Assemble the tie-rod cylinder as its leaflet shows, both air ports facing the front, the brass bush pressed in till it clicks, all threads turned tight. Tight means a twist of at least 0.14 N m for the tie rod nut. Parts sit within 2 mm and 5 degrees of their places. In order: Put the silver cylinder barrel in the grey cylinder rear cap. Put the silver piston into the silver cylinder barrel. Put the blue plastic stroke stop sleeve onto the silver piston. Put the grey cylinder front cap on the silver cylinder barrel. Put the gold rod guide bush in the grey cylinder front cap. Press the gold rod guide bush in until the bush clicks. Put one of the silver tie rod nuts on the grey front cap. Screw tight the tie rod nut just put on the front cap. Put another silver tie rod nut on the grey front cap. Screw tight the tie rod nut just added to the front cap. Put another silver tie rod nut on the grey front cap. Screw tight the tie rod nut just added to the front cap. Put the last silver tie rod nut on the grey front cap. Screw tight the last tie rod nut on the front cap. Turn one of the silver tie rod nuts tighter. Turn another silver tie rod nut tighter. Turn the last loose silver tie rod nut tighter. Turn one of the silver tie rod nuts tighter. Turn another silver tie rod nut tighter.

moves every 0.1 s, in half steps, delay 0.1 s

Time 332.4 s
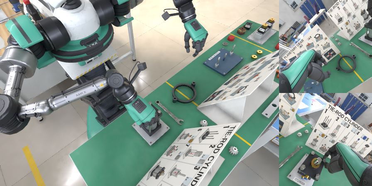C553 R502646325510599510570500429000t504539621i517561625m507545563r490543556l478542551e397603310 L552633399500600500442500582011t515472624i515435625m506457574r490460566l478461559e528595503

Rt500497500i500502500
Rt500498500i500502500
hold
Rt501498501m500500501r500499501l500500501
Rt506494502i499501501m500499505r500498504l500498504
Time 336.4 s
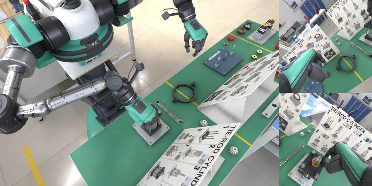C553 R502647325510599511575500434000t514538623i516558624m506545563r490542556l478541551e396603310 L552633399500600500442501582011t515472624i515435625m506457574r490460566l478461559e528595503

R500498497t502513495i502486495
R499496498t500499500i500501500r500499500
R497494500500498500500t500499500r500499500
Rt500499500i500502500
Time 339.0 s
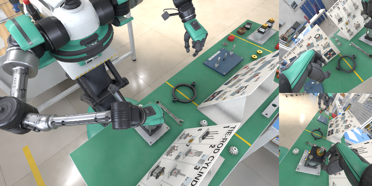C553 R502646325494599513589500546009t515530624i515563626m506544574r490540566l479539560e402608311 L552633399500600500442500582011t515472624i515435625m506457574r490460566l478461559e528595503

Ri501494500
R501502502t500504500i500499500
Rt500504500
Rt501510497i502488496m500500499
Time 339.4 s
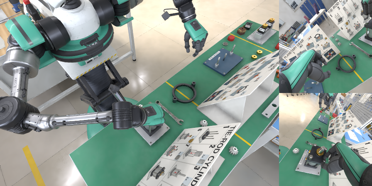C553 R502646325493599512588500547002t515534625i515560626m506544574r490540566l479539560e402608312 L552633399500600500442500582011t515472624i515435625m506457574r490460566l478461559e528595503

Rt504529487i506469485m500500497r500500497l500500498
R500500500500502500500t507544473i511455470l501500497
R500500500t508547468i512452464m500500497
Rt508547468m500500497r500500497l501501497
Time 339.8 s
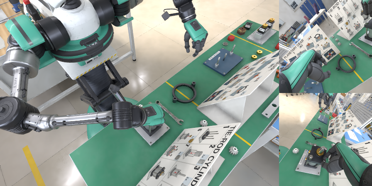C553 R502647325493599513589500546000t515537624i516558625m507544572r490540563l479539557e402608312 L552633399500600500442500582011t515472624i515435625m506457574r490460566l478461559e528595503

R500502500500506500500m500500497r500500497
R501504502500514500500t508545469i512451463m500500497l500500498
R501504502500524500500m500500497r500500497l500500498
R503504500498534501500
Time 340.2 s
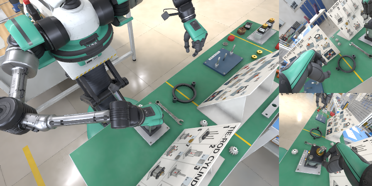C553 R502647325495599514593499537000t514538623i516559625m507544568r490540560l479540554e399608311 L552632399500600500442501582011t515472624i515435625m506457574r490460566l478461559e528595503

R503504500498540501500m500500497r500501497l500501498e476484495
R503504500498542501500
R503504498498542501500i511451464m500500497l500501498
R503504498500542500500t513544470r499501498
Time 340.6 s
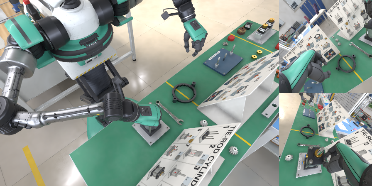C553 R502647326500599514600500505000t509539622i517558625m507544564r491541558l479541552e394605310 L551632399500600500442501582011t515472624i515435625m506457574r490460566l478461559e528594503

R503504498500542500500
R504504495498542501500t516544470m500501499l500501499
R504504495498542501500
R504504495500540503500t520543471m500501499r500502499
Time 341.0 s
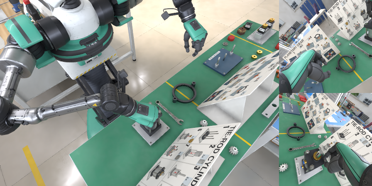C553 R502647326504599514598499478000t504541621i518556625m507545563r490542556l478542551e392603310 L552633399500600500442501582011t515472624i515435625m506457574r490460566l478461559e528595503

R502504493500536503500t522542471i510454466
R500502493498528501500
R496498491498518501500t522532479i508464471e499490498
R496498498t510518488i500499502
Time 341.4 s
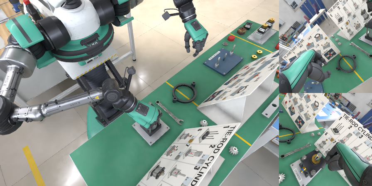C553 R502647325506599513591500459000t511561611i524518601m507547562r490543556l478542551e393602310 L552633399500600500442500582011t515472624i515435625m506457574r490460566l478461559e528595503

Rt509517489i499502505
Rt505479513i493532522m499496512r500497511l501497509
Rt504479513i494530519
Rt504480511m500497511r500498509
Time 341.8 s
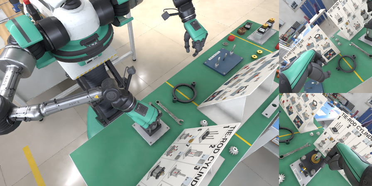C553 R503647325506599513591500459000t510557617i520533617m506545567r490540563l479539557e393602310 L552633399500600500442500582011t515472624i515435625m506457574r490460566l478461559e528595503

R495502504t506472508i495529508m500498506r500500502l500500502
R494502505500498500500t507464507i495539509m500499505
R495500506t508459507i494545509m500499505
R496502508501498502500t512458506i494547509
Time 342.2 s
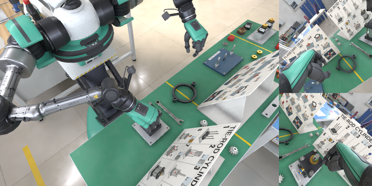C553 R501644325506599513591499459006t514525625i518549619m506543574r490540566l479539559e392601310 L551632399501600500442501582011t515472624i515435625m506457574r490460566l478461559e528595503

R501510504t507485502i494540507r500500501
Rt499507499i494537506
Rt497515500i498515503
Ri501487501
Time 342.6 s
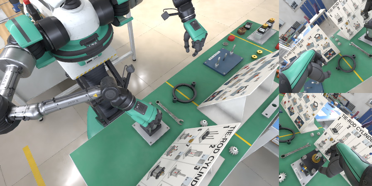C553 R502646325505599513592501460024t516525625i513585626m506543574r490540566l479539559e393602310 L552633399500600500442500582011t515472624i515435625m506457574r490460566l478461559e528595503

R496496501t499506500i503480500
Ri502483499
hold
hold
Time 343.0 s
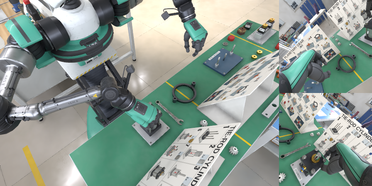C553 R502646325506599513592500460010t515529625i515566626m506543574r490540566l479539559e392602310 L552632399500600500442501582011t515472624i515435625m506457574r490460566l478461559e528595503

hold
hold
R500498500500466500500
R500496500500430500500
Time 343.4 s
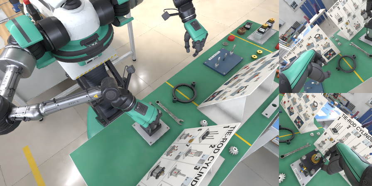C553 R502646325503599513597501476010t515529624i515565626m506543574r490540566l479539559e392602310 L552633399500600500442501582011t515472624i515435625m506457574r490460566l478461559e528595503

R500498497502418499500
R502498499503422498500
R503498500503450498500
hold
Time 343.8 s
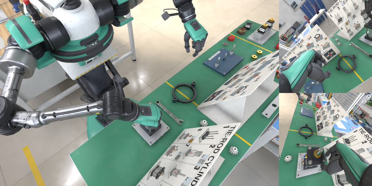C553 R502646325497599514598500520010t515529624i515565626m506543574r490540566l479539559e395605310 L552633399500600500442500582011t515472624i515435625m506457574r490460566l478461559e528595503

hold
R497500500500500500500
hold
R500500500
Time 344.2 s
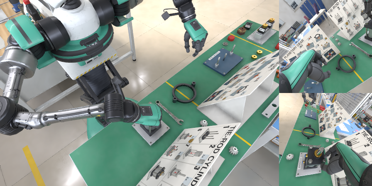C553 R502646325497599514598500520010t515529624i515565626m506543574r490540566l479539559e396605310 L552633399500600500442500582011t515472624i515435625m506457574r490460566l478461559e528595503

Rt500502500i500497500
R500502500t500505500i500494500
R500504500500498500500
R500504500t500505500i501494500
R503502500t500505500i500499500
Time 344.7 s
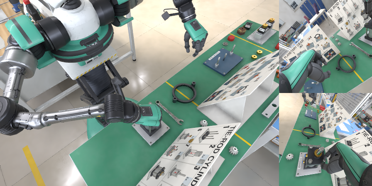C553 R502646325497599514598500521003t515534625i515561626m506543574r490540566l479539559e396606310 L552633399500600500442500582011t515472624i515435625m506457574r490460566l478461559e528595503

Rt500505500
Rt501510496i502488496m500501499r500500499
R500502500500502500500t503530486i506469485m500500497r500500497l500500498
Rt507545472i511454469l501500497
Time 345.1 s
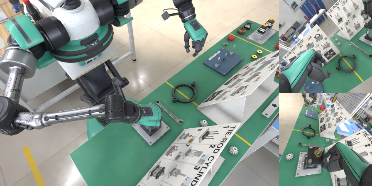C553 R502646325497599514598500520000t515536624i516558626m506544573r490540565l479539558e396606310 L552633399500600500442500582011t515472624i515435625m506457574r490460566l478461559e528595503

Rt508548467i512452464m500500497r500500497
Rt508548467m500500497r500500497l501501497
R500502500498506501500m500500497r500500497
R501504502498516501500t508546468m500500497r500500497l500500498
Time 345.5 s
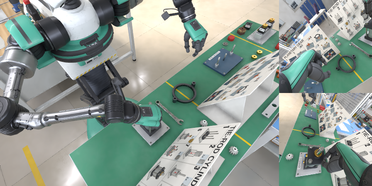C553 R502646325497599514598500519000t515538623i516559625m506544570r490540562l479540555e396606310 L551632399500600500442501582011t515472624i515435625m506457574r490460566l478461559e528595503

R503504500498530501500i512451464m500500497r500500497l500500498e486486498
R502504499498540501500
R502504499498546501500m500500497r500501497l500501498
R502504499500548500500
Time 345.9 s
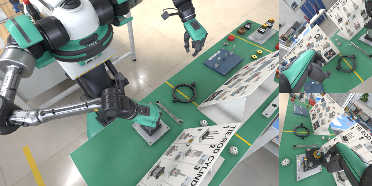C553 R502646325501599514600500492000t511539623i516558625m506544567r490540559l479540553e392603310 L551632399500600500442501582011t515472624i515435625m506457574r490460566l478461559e528595503

R502504496500542500500t513545469m500500497l500501498
R502504496498532501500
R504504495498520501500t516545469m500501498r500501499l500501499
hold
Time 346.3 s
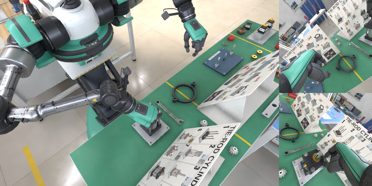C553 R502646326505599514595499469000t507539622i517558625m506544564r490541557l478541551e392602310 L552632399500600500442501582011t515472624i515435625m506457574r490460566l478461559e528595503

hold
Rt519545469r499501499
R502502493t515536480i507461477
R502500493500500503500t505514496i501485495r500501500
Rt499500500i500501500r501499500
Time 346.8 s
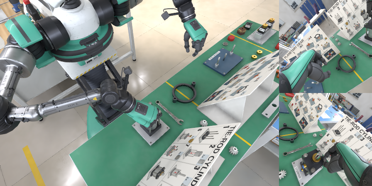C553 R502646326504599514595500469000t507537623i516557625m506545563r490543556l478542551e392602310 L552633399500600500442501582011t515472624i515435625m506457574r490460566l478461559e528595503

R499498496500498500500t500500499i500502500
R496496495t500500499i500503500
R496496495500500500500t501499499i500503500
Rt502494500i500504499m500500502r500500502l500499501
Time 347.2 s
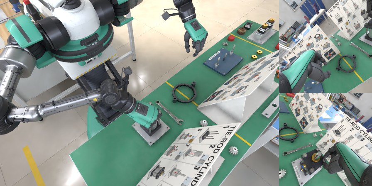C553 R502646325504599514595500469002t507536622i517561626m506545563r491541556l478542551e392602310 L552633399500600500442500582011t515472624i515435625m506457574r490460566l478461559e528595503

Rt505493501i499505499m500501504r499499504
Rt505495502i498505500m500500505r499499503l500498505
Rt505498502i499502501m500499505r499499506l500499504
Ri499498501m500500504
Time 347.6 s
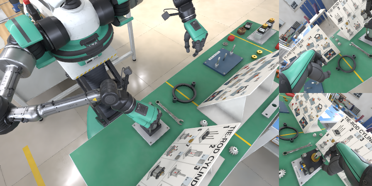C553 R502646325504599514595500469011t513530624i515567626m506544569r490540562l478540555e392602310 L552633399500600500442500582011t515472624i515435625m506457574r490460566l478461559e528595503

Rt502500500m500500502r500500504l501499503
Rm500500502r500500502l501499503
R501496502t501498500i500500499m500500502r500500502 L501500502
R501476502r500500502l500500502 L513498511
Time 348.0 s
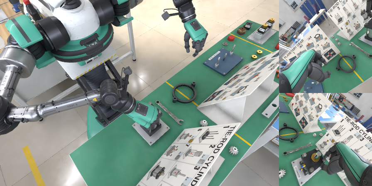C553 R502646325504599514595500469010t514530624i515564626m506544571r490540565l479539558e392602310 L552633399500600500442500582011t515472624i515435625m506457574r490460566l478461559e528595503

R500450500i500501500m500500502e502474499 L524494519
R498428501500498500500e502464499 L533492525
R501420504497492500500 L534492527500502500500
R502442513490476497500m500499501 L528494522
